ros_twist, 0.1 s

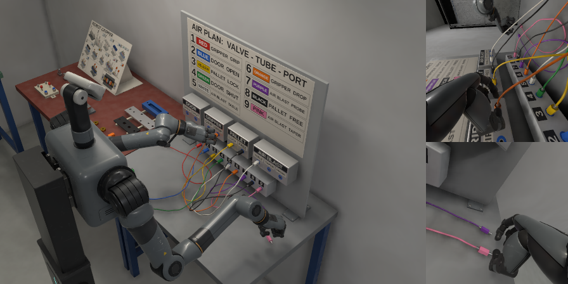R 571 -365 48, 1 1 -100, 90 -44 0, 9, tips 17 29 107, 26 64 109, 6 44 74, -13 40 67. L 624 88 216, 84 6 -53, -19 96 -19, 10, tips 18 -28 108, 26 -65 109, 6 -44 75, -13 -40 66. Base. Camera -334 -1164 1485, 47 61 -63, 79 -61 0

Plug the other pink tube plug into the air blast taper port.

right_twist: {linear: {x: 0.001, y: 0.018, z: -0.041}, angular: {x: 0.03, y: 0.04, z: -0.13}}
right_gripper: {position: 0.013}
right_thumb: {thumb_x: 0.000, thumb_y: 0.000, thumb_z: 0.000}
right_index: {index_x: 0.000, index_y: 0.000, index_z: 0.000}
right_middle: {middle_x: 0.000, middle_y: 0.000, middle_z: 0.000}
right_ring: {ring_x: 0.000, ring_y: 0.000, ring_z: 0.000}
left_twist: {linear: {x: -0.003, y: -0.004, z: -0.001}, angular: {x: 0.00, y: 0.00, z: 0.00}}
left_gripper: {position: 0.003}
left_thumb: {thumb_x: 0.000, thumb_y: -0.010, thumb_z: 0.000}
left_index: {index_x: 0.000, index_y: 0.014, index_z: 0.000}
left_middle: {middle_x: 0.000, middle_y: 0.000, middle_z: 0.000}
left_ring: {ring_x: 0.000, ring_y: 0.000, ring_z: 0.000}
cmd_vel: {linear: {x: 0.000, y: 0.000}, angular: {z: 0.00}}
